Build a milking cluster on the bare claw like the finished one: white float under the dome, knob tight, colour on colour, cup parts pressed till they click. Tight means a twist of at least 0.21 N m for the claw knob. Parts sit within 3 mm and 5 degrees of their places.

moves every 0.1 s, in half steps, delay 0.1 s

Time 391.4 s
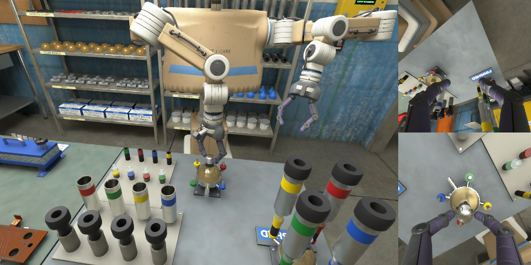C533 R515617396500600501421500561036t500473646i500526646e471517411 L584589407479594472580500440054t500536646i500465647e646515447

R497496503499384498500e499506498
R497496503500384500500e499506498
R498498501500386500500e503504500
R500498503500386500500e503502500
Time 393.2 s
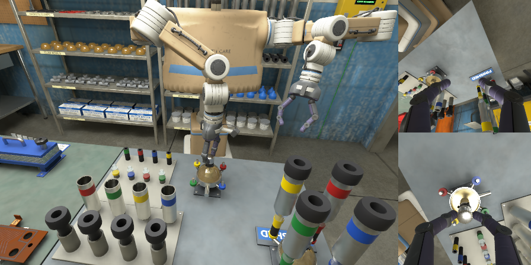C533 R515617396500600500455500411027t500478646i500522647e472515411 L584589407479594472580500440054t500536646i500465647e646515447

Rt500514494i500479492
Rt500524489i500467483
R497496503500512500500t500526488i500464481
R497496503500534500500t500526488i500464481
R497496503500564500500
R497496503500594500500
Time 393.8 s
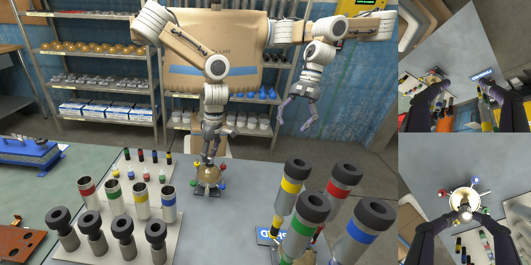C533 R515617396500600500446500416023t500481645i500520646e471516411 L584589407479594472580500440054t500536646i500465647e646515447

R497496503500612500500
R497496503500618500500
R497496503500618500500
R498496504500616500500
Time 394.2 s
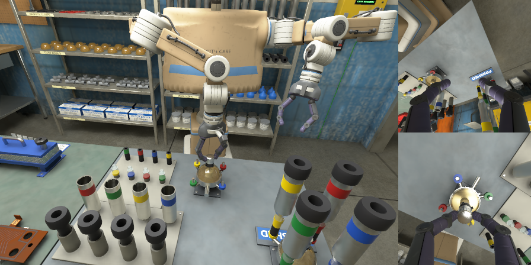C533 R515617396500600501403500474023t500481645i500520646e469521410 L584589407479594472580500440054t500536646i500465647e646515447

R498496504500616500500e497520497
R498496504500618500500e502506499
R498496504500618500500e504498502
R498496504500618500500e504500502
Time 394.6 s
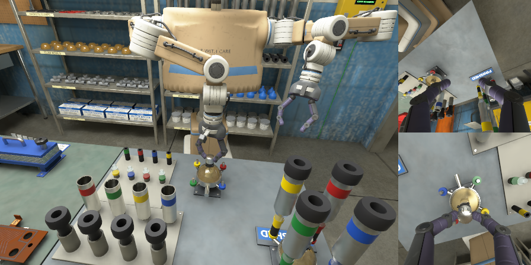C533 R515617396501600500415500553022t500481645i500520646e468525409 L584589407479594472580500440054t500536646i500465647e646515447

R498496504500620500500e503504500
R498496504500620500500e503504500
R498494504500618500500e503500500
R500494503500616500500e506500500
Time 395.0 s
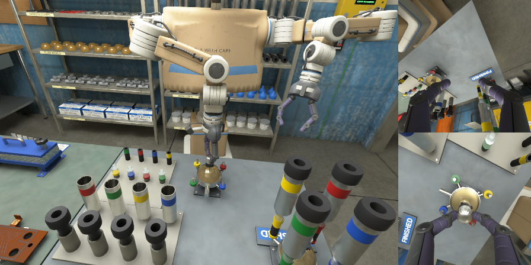C533 R515617396500600500483500599022t500481645i500520646e468525409 L584589408480594472580500440054t500536646i500465647e646515447

R500496503500616500500e507498499
R500496503502618499500e503500500
R500494503502618499500e502502499
R500494503500618500500e505496503
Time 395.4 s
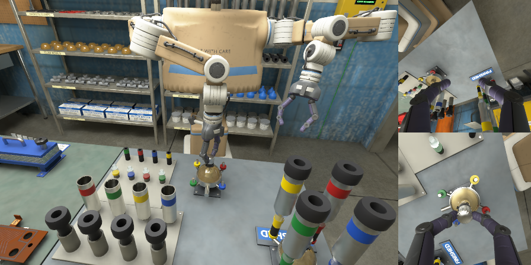C533 R515617396500600500561500579022t500481645i500520646e468525409 L584589407479594472580500440054t500536646i500465647e646515447

R500496503500618500500
R500494503500618500500e503502500
R500494503500620500500e506494500
R500494503500620500500e504496499
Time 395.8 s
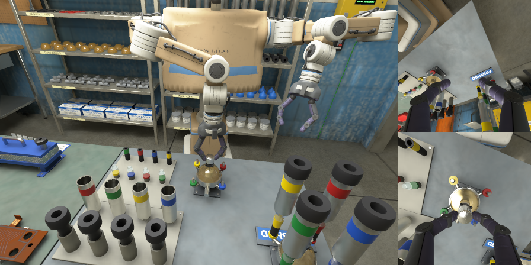C533 R515617396500600500600500509022t500481645i500519646e468526409 L584589407479594472580500440054t500536646i500465647e646515447

R498494501499618498500e499498498
R498494501499616498500
R498494501500610500500e502508499
R498494501500590500500e504500499
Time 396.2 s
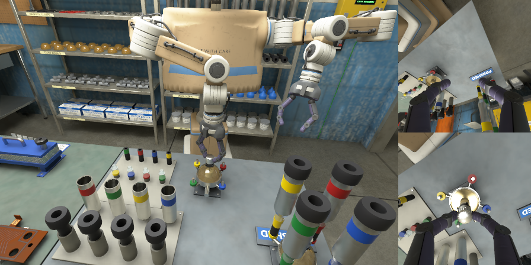C533 R515617396500600500573500432022t500481645i500519646e468526409 L584589407479594472580500440054t500536646i500465647e646515447

R498494501500560500500
R498494501500530500500
hold
hold
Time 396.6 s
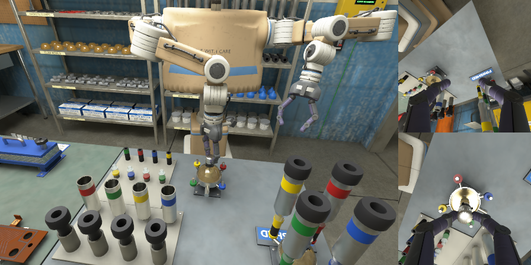C533 R515617396500600501535501406022t500481645i500519646e468526409 L584589407479594472580500440054t500536646i500465647e646515447

Rt500520492i500472487
Rt500507498i500490497
Rt500499500i500501500
Rt500497500i500503500
R497496503t500496500i500504500
hold
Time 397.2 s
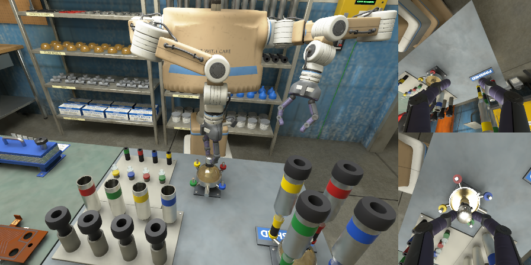C533 R515617396500600500535500406027t500477646i500521646e468526409 L584589407479594472580500440054t500536646i500465647e646515447

hold
Rt500499500i500502500
R497498503499492498500t500499500i500502500
R497498503499456498500t500499500
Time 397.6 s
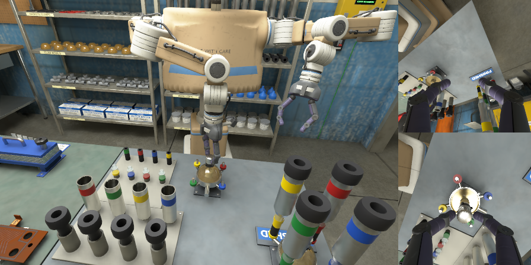C533 R515617396500600500536500407033t500475646i500525646e468526409 L584589407479594472580500440054t500536646i500465647e646515447

R497498503500416500500t500499500
R498498504500392500500t500499500e512472505
R498498504500386500500
R497496503500386500500i500501500
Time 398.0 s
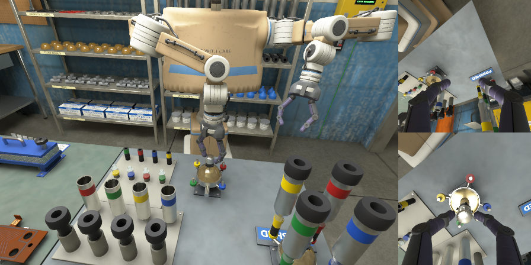C533 R515617396500600500581500441036t500473646i500526646e468523409 L584589407479594472580500440054t500536646i500465647e646515447

R497496503500384500500
R498496501500388500500
R498498501500386500500
R500498503502386499500e504498502
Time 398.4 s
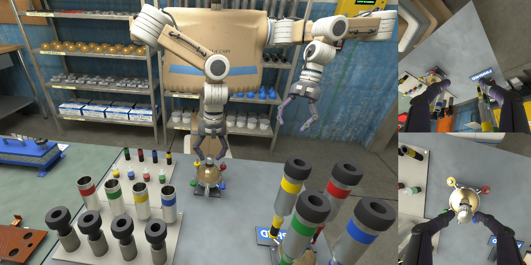C533 R515617396500600500598500518037t500473646i500527646e470518411 L584589407479594472580500440054t500536646i500465647e646515447

R497498503502384499500
R497498503500386500500e499504498
R497496503499386498500
R497496503499386498500e504500502
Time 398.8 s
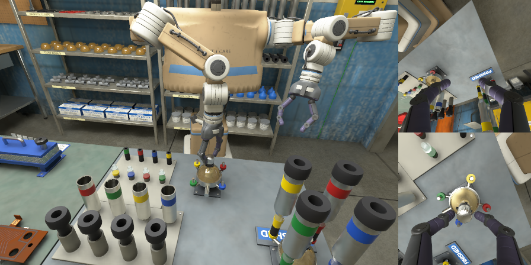C533 R515617396500600500555500584037t500473646i500527646e471517411 L584589407479594472580500440054t500536646i500465647e646515447

R497496503500386500500e503504500
R500498503500386500500e502510499
R498498501500386500500
R497498503499388498500e504498502
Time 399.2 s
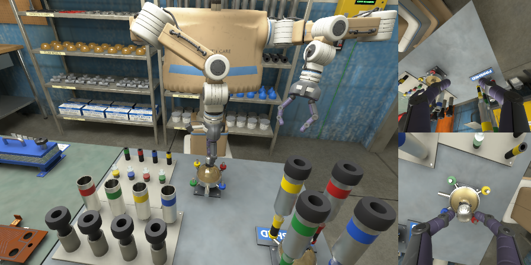C533 R515617396500600501478499598037t500473646i500527646e471517411 L584589407479594472580500440054t500536646i500465647e646515447

R497496503499384498500e500502500
R497498503500386500500e499506498
R498498501500384500500e503504500
R498498501500388500500e503502500
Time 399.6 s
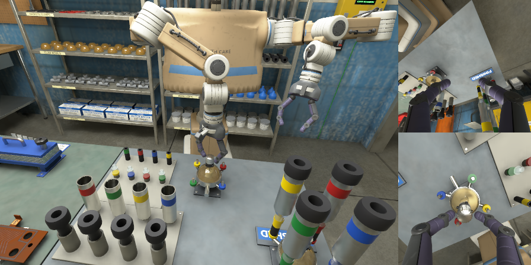C533 R515617396500600500414500552037t500473646i500527646e471517411 L584589407479594472580500440054t500536646i500465647e646516447

R497498503499386498500e504500502
R497498503499388498500e500500500
R497496503500388500500e503504500
R497496503500384500500e503504500
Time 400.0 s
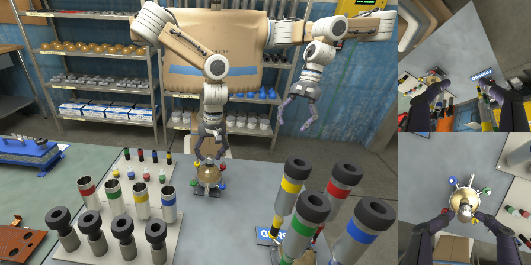C533 R515617396500600500403500475037t500473646i500527646e471516411 L584589407479594472580500440054t500536646i500465647e646516447

R500498503500388500500
R498498501499404498500e504498502
R497496503500426500500e499504498
R497498503500458500500
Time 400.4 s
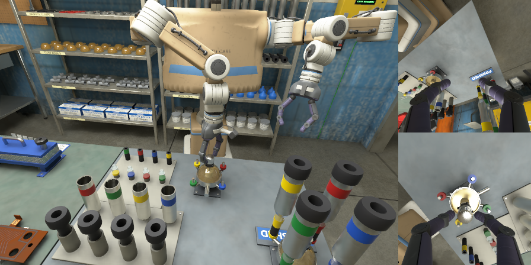C533 R515617396500600500444500417037t500473646i500527646e472516411 L584589407479594472580500440054t500536646i500465647e646515447

hold
hold
hold
Rt500505500i500496500
hold
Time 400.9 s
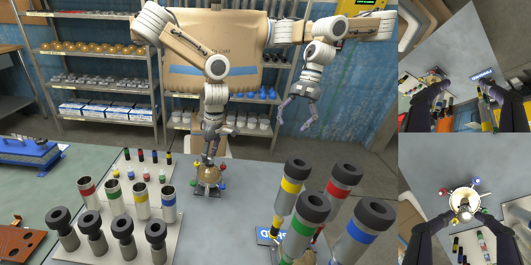C533 R515617396500600500455500411037t500473646i500527646e471516411 L584589407479594472580500440054t500536646i500465647e646515447

Rt500505500i500496500
Rt500505500i500496500
Rt500505500i500496500
Rt500500499i500499500
Rt500509496i500486495
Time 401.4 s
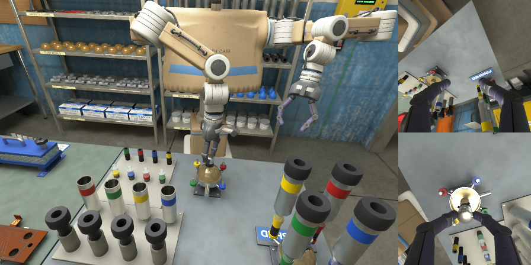C533 R515617396500600500455500411026t500479646i500522647e471516411 L584589407479594472580500440054t500536646i500465647e646515447

Rt500519492i500472488
Rt500527487i500463480
R497496503i500465482
R497496503500512500500i500464481
R497496503500534500500
R497496503500564500500
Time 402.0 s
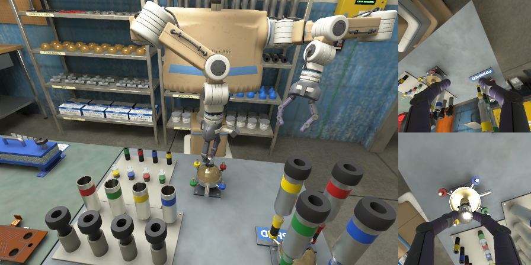C533 R515617396500600500450500414022t500481645i500520646e471517411 L584589407479594472580500440054t500536646i500465647e646515447

R497496503500594500500
R497496503500612500500
R497496503500616500500
R497496503500618500500
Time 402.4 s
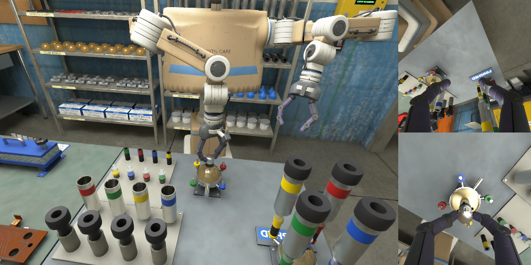C533 R515617396500600500407500463022t500481645i500520646e470521410 L584589407479594472580500440054t500536646i500465647e646515447

R497496503500620500500
R497496503500618500500e499512498
R498496504500618500500e503502500
R498496504500618500500e503500500
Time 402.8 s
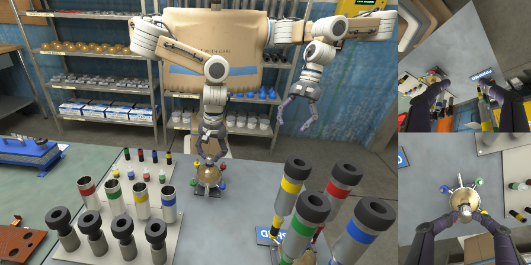C533 R515617396500600501410500544022t500481645i500520646e468525409 L584589407479594472580500440054t500536646i500465647e646515447

R498496504500618500500e504496502
R498496504500618500500
R498496504500618500500e503502500
R498496504500618500500e504498502
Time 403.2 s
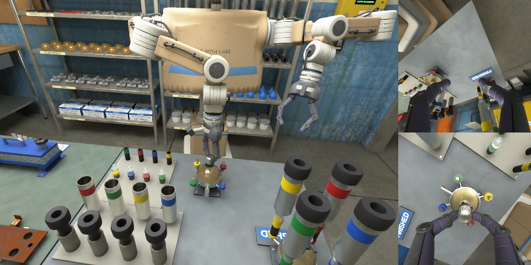C533 R515617395500600500472500596022t500481645i500520646e468525409 L584589407479594472580500440054t500536646i500465647e646515447

R500494506500618500500e505494503
R500494506500618500500e503504500
R500496503500618500500e506500500
R500496503502620499500e503498500
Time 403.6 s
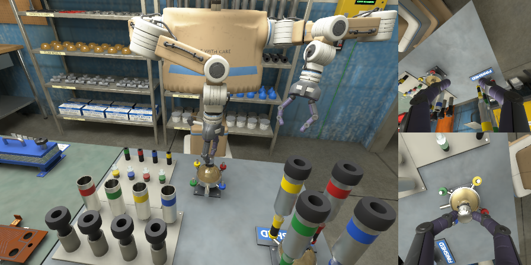C533 R515617396500600500552500585022t500481645i500520646e468525409 L584589407479594472580500440054t500536646i500465647e646515447

R500494503500618500500e504502499
R500494503500618500500e503502497
R500496503500618500500e504500499
R500494503500620500500e504498499
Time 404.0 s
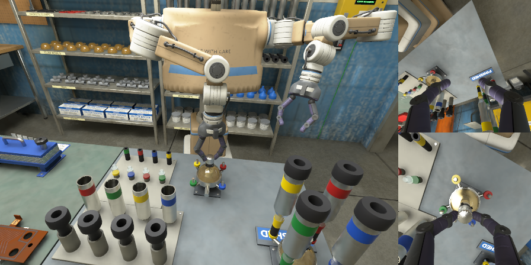C533 R515617396500600500598500519022t500481645i500520646e468525409 L584589407479594472580500440054t500536646i500465647e646516447

R500494503500620500500e503498497
R500494503500620500500e501504502
R498494501499620498500e499498498
R498494501499608498500
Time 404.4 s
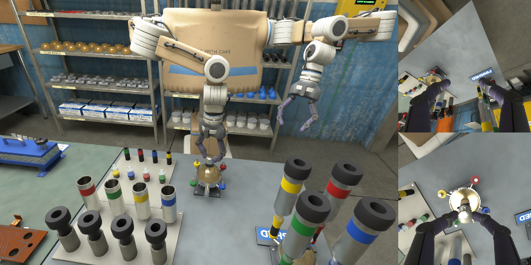C533 R515617396500600501580500439022t500481645i500520646e468525409 L584589407479594472580500440054t500536646i500465647e646516447

R498494501500590500500
R498494501500560500500
R498494501500528500500
R498494501500508500500
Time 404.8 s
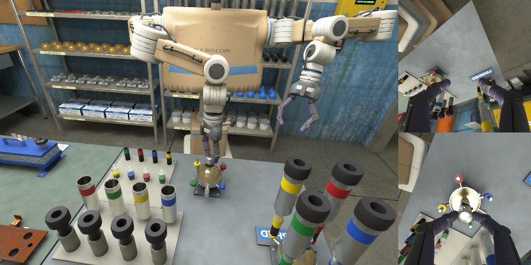C533 R515617396500600500536500407022t500481645i500520646e467527409 L584589407479594472580500440054t500536646i500465647e646515447

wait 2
Rt500513495i500481492
Rt500499500i500499500
Rt500498500i500502500
Rt500497500i500504500
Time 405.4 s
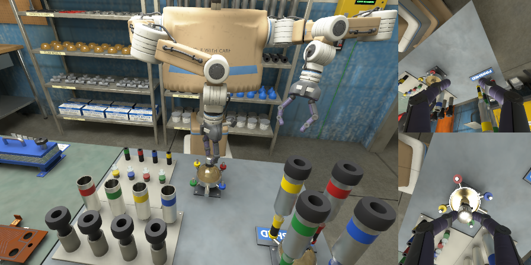C533 R515617396500600500535500406024t500480646i500520646e468528409 L584589407479594472580500440054t500536646i500465647e646515447

Rt500497500i500504500
hold
Rt500498500
Rt500498500i500502500
R497498503500476500500t500498500
